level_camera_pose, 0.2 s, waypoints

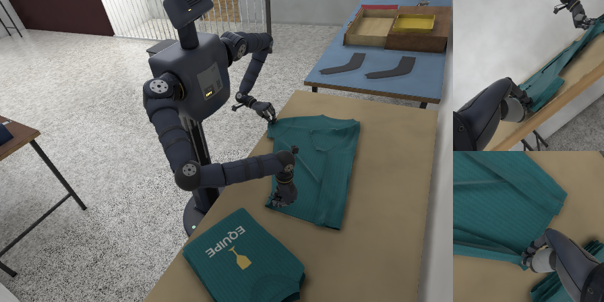R 68 883 704, -53 79 31, 68 62 -40, 0, tips 16 38 126, 22 52 126, 8 51 126, -12 47 122, -28 49 109. L 104 921 1239, 47 78 -42, -57 62 53, 0, tips 7 -46 121, 21 -49 125, 2 -60 131, -11 -42 119, -28 -49 109. Base. Camera 942, -10 66 75, 99 15 0
R517721426447579531568562460000t500500500i500500500m500500500r500500500l500500500 L526730560547578458443562553000t500500500i500500500m500500500r500500500l500500500 B500500500

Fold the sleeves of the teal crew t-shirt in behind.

R517720426447579531568561460000t506547471i497473486m497486493 L524730561546579459442562553000t513465478i497525486m503527485l500499500
